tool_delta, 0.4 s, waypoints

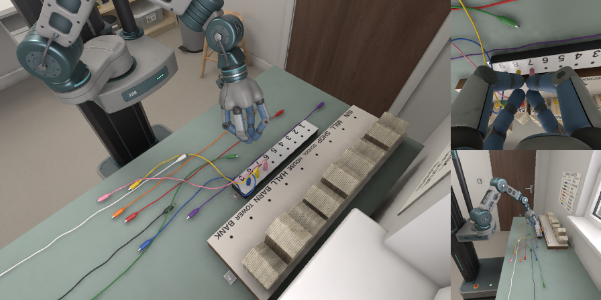R 39 542 448, 21 90 -39, 94 -29 -17, 11, tips 0 -17 155, 14 0 154, 0 14 154, -14 0 154. Camera 1404, -4 80 60, 100 5 0

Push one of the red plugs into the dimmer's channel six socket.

R549507480528507541512t500495502i507500503m500507503r494500503
